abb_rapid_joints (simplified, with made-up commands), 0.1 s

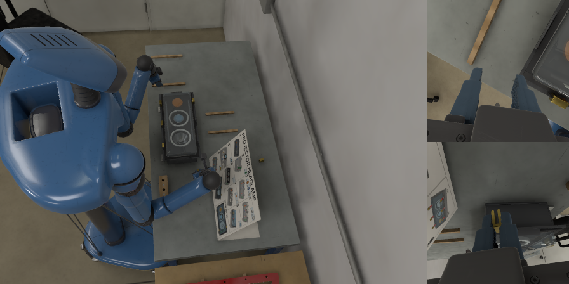R joints -2 -4 122 40 -114 106, 381 -75 98, -4 59 -81, -100 -7 -1, 10. L joints 45 -2 138 0 -114 -43, 331 467 158, 27 26 -93, 7 -96 -26, 40. Torso joints 680. Base. Camera 130 -746 1587, 21 47 -86, 94 -33 6
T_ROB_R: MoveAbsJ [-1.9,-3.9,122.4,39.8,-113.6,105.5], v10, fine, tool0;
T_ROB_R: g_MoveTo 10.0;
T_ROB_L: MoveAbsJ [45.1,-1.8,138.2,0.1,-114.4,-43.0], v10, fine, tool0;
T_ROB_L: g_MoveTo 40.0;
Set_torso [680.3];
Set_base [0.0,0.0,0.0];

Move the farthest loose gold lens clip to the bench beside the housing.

T_ROB_R: MoveAbsJ [-4.3,-8.7,119.5,38.1,-109.5,98.5], v400, fine, tool0;
T_ROB_R: g_MoveTo 0.0;
Set_base [0.0,0.1,0.0];
